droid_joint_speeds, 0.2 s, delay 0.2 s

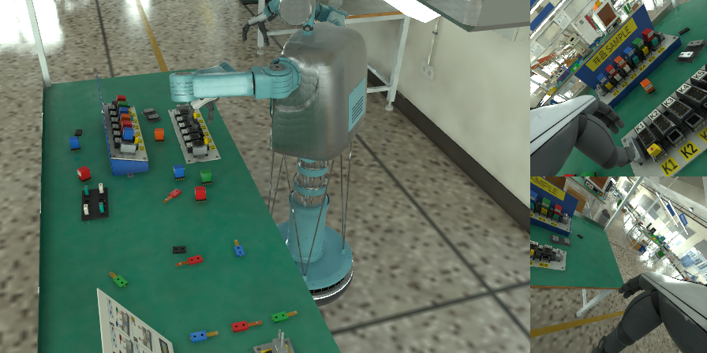R joints 62 74 -36 131 67 -87 49, 442 -321 1076, 0 0 -100, 100 0 0, 96, tips 15 -11 123, 21 104 124, 4 105 125. L joints 95 37 -107 131 55 -105 141, 402 189 928, -2 -2 -100, -69 -72 3, 36, tips 15 -21 124, 21 -73 125, 4 -72 125. Torso joints 310. Base. Camera -620 1693 1993, 36 -72 -59, -89 -46 3

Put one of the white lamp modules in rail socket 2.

[0.00, 0.00, 0.00, -0.01, 0.01, 0.00, -0.01, 0.00, 0.000, 0.000, 0.000, 0.000, 0.000, 0.000, 0.000, 0.000, 0.000, 0.19, 0.95, -0.13, -0.11, -0.30, 0.52, -0.98, 0.62, 0.000, 0.000, 0.000, 0.000, 0.000, 0.000, 0.000, 0.000, 0.000, -0.002, 0.000, 0.000, 0.00]
